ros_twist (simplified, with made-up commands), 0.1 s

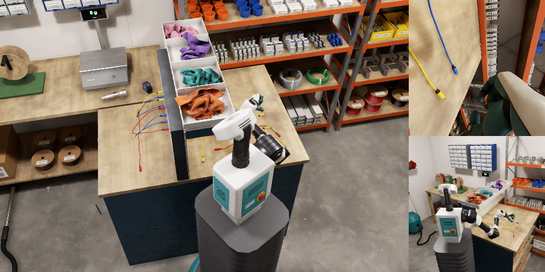R 451 -619 109, -24 -70 -68, 92 -38 7, 8, tips 17 31 106, 18 63 108, 6 44 74, -10 40 66, -21 39 60. Base. Camera -672 673 1691, 54 -41 -73, -63 -77 -3

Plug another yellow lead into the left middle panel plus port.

twist: {linear: {x: -0.058, y: -0.012, z: -0.056}, angular: {x: -0.08, y: 0.39, z: 0.09}}
gripper: {position: 0.008}
thumb: {thumb_x: 0.000, thumb_y: 0.000, thumb_z: 0.000}
index: {index_x: 0.000, index_y: 0.000, index_z: 0.000}
middle: {middle_x: 0.000, middle_y: 0.000, middle_z: 0.000}
ring: {ring_x: 0.000, ring_y: 0.000, ring_z: 0.000}
little: {little_x: 0.000, little_y: 0.000, little_z: 0.000}
cmd_vel: {linear: {x: 0.000, y: 0.000}, angular: {z: 0.00}}
